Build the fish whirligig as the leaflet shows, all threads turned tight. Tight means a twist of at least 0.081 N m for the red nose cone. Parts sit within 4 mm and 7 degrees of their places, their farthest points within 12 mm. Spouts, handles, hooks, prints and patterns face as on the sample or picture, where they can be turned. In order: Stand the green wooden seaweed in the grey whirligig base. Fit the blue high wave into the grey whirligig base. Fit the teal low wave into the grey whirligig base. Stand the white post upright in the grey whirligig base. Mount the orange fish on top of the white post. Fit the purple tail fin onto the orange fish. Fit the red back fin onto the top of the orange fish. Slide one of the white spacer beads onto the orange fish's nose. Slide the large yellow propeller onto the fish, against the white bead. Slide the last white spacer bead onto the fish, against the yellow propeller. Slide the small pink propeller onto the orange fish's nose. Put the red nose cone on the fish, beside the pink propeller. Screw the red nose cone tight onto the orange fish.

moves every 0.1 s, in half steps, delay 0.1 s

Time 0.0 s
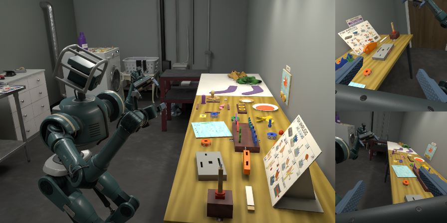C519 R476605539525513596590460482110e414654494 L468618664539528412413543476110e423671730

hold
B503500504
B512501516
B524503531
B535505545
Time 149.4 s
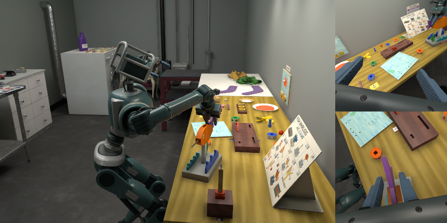C519 R546638584521583551591503458032e470611523 L490603737576528442436543437110e423657781

R500462500
R502450490
R502442475
R506442456
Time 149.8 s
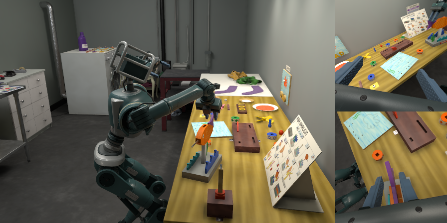C519 R546630583521583551591503458032e469606525 L490603737576528442436543437110e423657781

R507454437500498497500
R512472420500496497500
R513490409500496497500
R513508409
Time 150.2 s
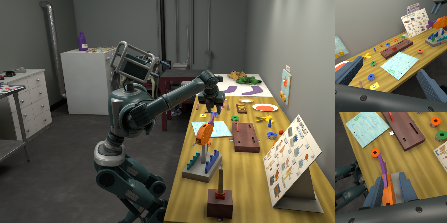C519 R548620570521583552591502460032e469605525 L490603737576528442436543437110e423657781

R510520421499498498500
R508524441499498498500
R505520462
R502512480
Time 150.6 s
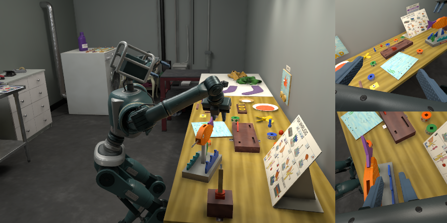C519 R550623553522582553592500461032e470609524 L490603737576528442436543437110e423657781

R502506493
R502502499
hold
hold
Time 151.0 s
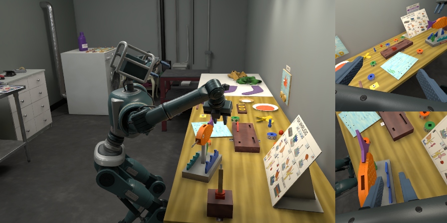C519 R551624550522582552592500461032e470610523 L490603737576528442436543437110e423657781

hold
hold
R500498500
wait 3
B501501501
B503504502
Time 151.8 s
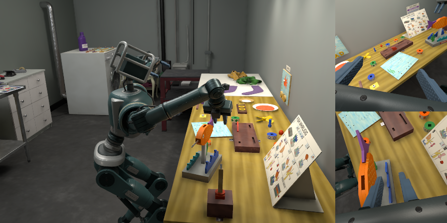C519 R551624550522583552592500461032e470610524 L490603737576528442436543437110e423657781

R501500502 B505508504
B508513506
B510518509
B513522511
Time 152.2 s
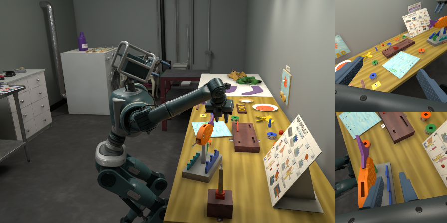C519 R553624555521582553593500462032e473610528 L490602741577528443436543436110e423657785

B515524512
B517528514
B519531515
B520533516
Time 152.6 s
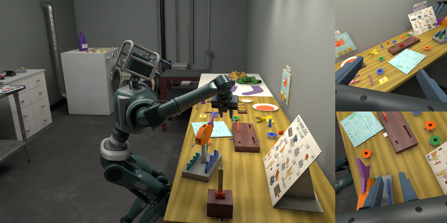C519 R562624571519582553594500466032e483609541 L492603754579528446439543434110e423657796

B521534517
B522536518
B522537519
B522538519
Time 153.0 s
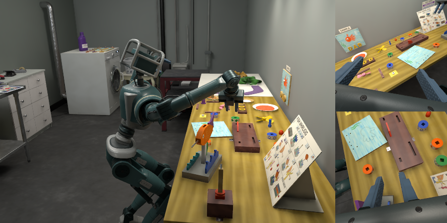C519 R573624595516582554596500471032e495609560 L493603774582528450442543431110e423657811

B522537518
B522536518
B521535518
B520533517
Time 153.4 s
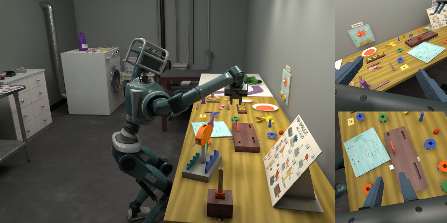C519 R583624621513583555597500476032e508609581 L494603795585528455447543427110e421657828

B519531515
B517528513
B515524512
B512521511
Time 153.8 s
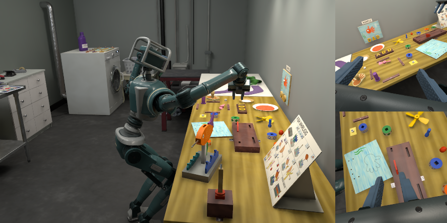C519 R591624643510583555598500481032e518609600 L493603813587528459450543425110e419657842

B510517509
B508513506
B506508504
B503504502
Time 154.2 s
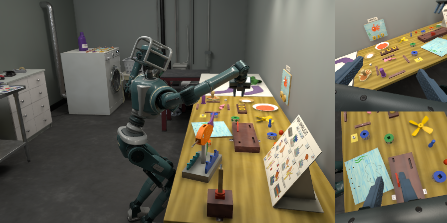C519 R595624656509583556599500484032e523609610 L492603823588528461452543424110e417657850

hold
hold
hold
hold
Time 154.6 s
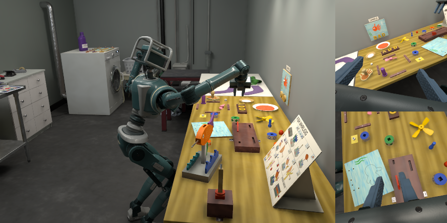C519 R595624657509583556599500484032e523609612 L492603824588528461452543423110e417657851

R500502500
R500512500
R503524500
R503544500
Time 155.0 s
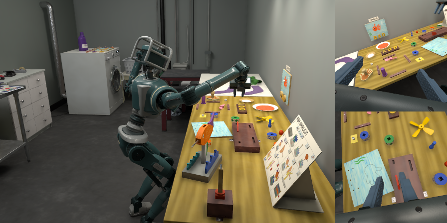C519 R596626657509583556599500484032e523610611 L492603824588528461452543423110e417657851

R502562499
R503582500502500499500
R503594500
R503598500
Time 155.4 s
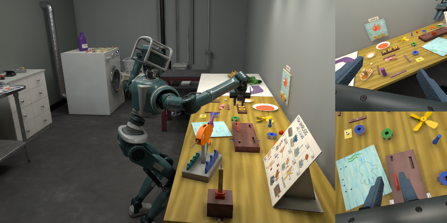C519 R596641657509582556599500484032e523621608 L492603824588528461452543423110e417657851

R501596502
R501590502e505606506
R500582500e500586510
R499570498e494562508
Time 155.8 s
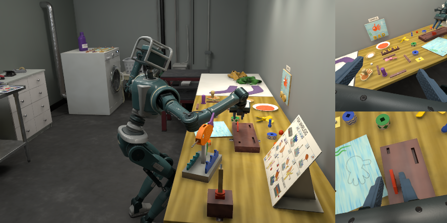C519 R596662657509582556599500484032e525644608 L492603824588528461452543423110e417657851

R500558500e491542505
R500542500e493526504
R500526500
R500516500
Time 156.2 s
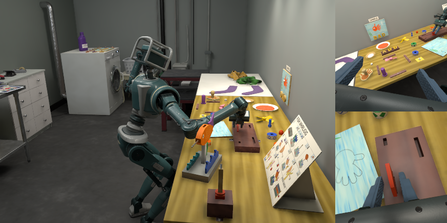C519 R596673657509582556599500484032e523655609 L492602824588528461452543423110e417657851

R500510500
hold
R500500500
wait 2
R500500500499500498468
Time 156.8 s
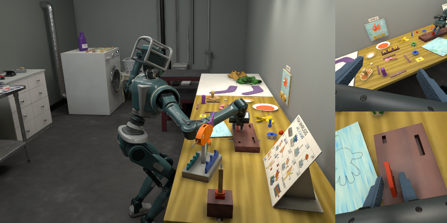C519 R596675657509582556599500484032e523656609 L492603824588528461452543423110e417657851

hold
hold
hold
hold
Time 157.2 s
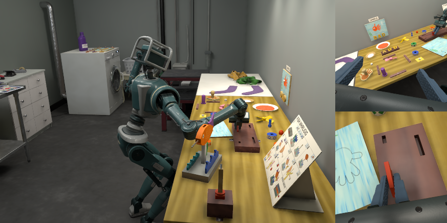C519 R596675657510582556599499484009e523656609 L492603824588528461452543423110e417657851

hold
R500496500
R500490500
R500482500
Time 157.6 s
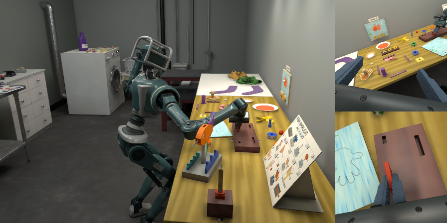C519 R596674657510582556599499484007e523656609 L492603824588528461452543423110e417657851

R500472500
R497460503
R495452507
R489442515
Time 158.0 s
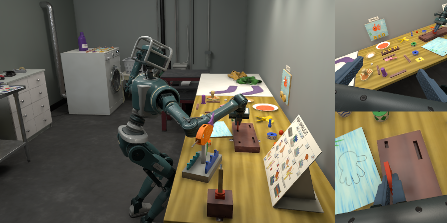C519 R596667657510582556599499484007e524652609 L492603824588528461452543423110e417657851

R478434523501500502500
R468426534
R460422543
R455418550498500501500
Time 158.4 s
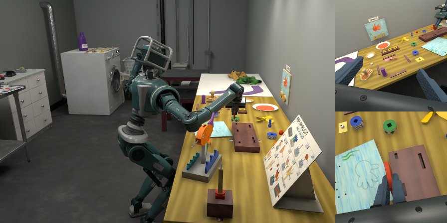C519 R591652663510582556599500484007e525645608 L492603824588528461452543423110e417657851

R452416552
R452416552500502503500
R454416551
R454416551
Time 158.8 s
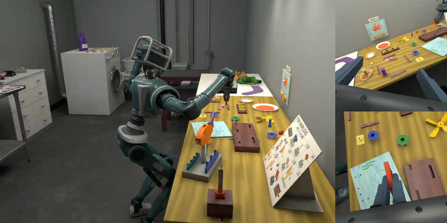C519 R580633675509583554598501483007e523628607 L492603824588528462452543423110e417657851

R454416551
R457420548500500500500e485424520
R460430543498502501500e489436522
R470446533e490450519
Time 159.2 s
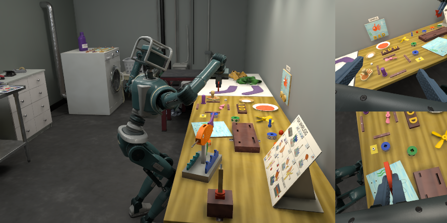C519 R570616686509584554598501482007e519609610 L492603824588528462452543423110e417657851

R481462521501500502500
R489480512
R497494505
hold
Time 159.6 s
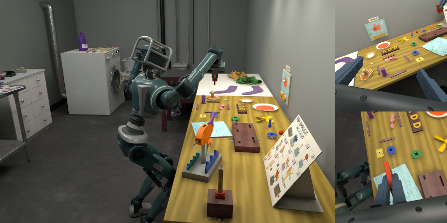C519 R566609690508584554598502482007e517601613 L492603824588528461452543423110e417657851

hold
hold
hold
R500500497
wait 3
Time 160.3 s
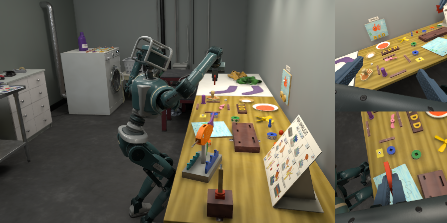C519 R566609690508584554598502482007e517601613 L492603824588528461452543423110e417657851

B499499500
B498496499
B496493497
B494490495
B492486494
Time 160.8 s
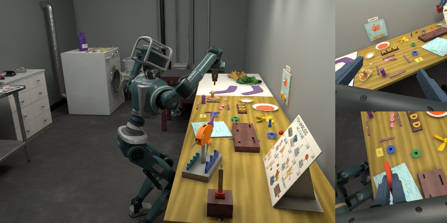C519 R566609688509584554598502482007e516601611 L492603822588528461452543424110e417657850

B490482493
B488479491
B486476490
B484473489
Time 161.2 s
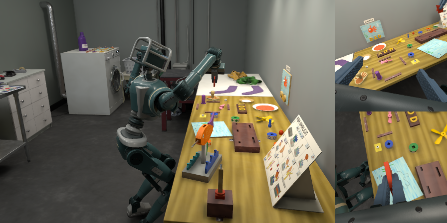C519 R564609677510584554598502479007e513601601 L493603813587528459450543425110e419657842

B483471488
B482469487
B481468486
B480466486
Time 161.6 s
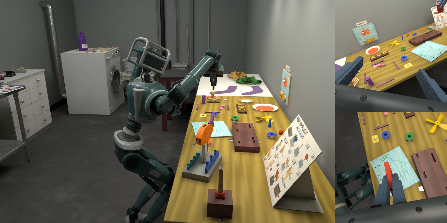C519 R559609659512584553597502476007e505601585 L494603797585528456448543427110e421657829

B479464485
B478463485
B478463484
B478462484
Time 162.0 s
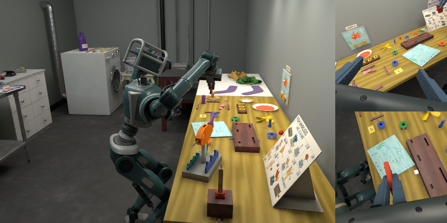C519 R553609636514584553596502471007e496601565 L494603777583528452444543429110e422657813

B478462484
B478463485
B478464485
B479465485
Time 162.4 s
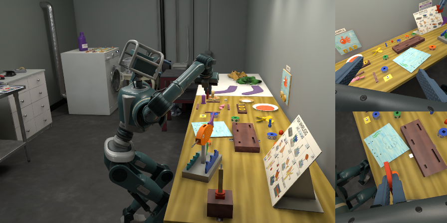C519 R545609613517584552594502467007e484601544 L493603756581528448441543432110e423657795

B480466486
B482468487
B483470487
B484472488
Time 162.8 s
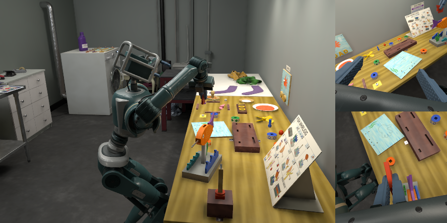C519 R537609592519584551593502463007e473601526 L491603737578528445438543435110e423657780

B485475490
B487478491
B489481492
B491484493
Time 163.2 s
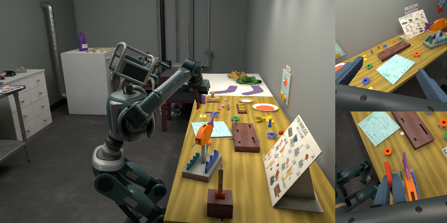C519 R530609576521584551591502460007e465601513 L489603723576528442436543437110e423657768

B493487495
B495491496
B497495498
hold
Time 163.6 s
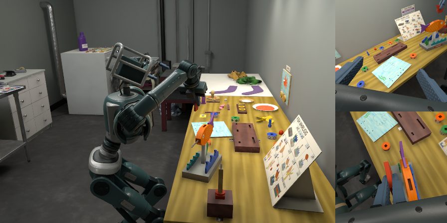C519 R527609569522584550591502458007e460601506 L488603717576528441435543438110e422657762

hold
hold
hold
R502500499
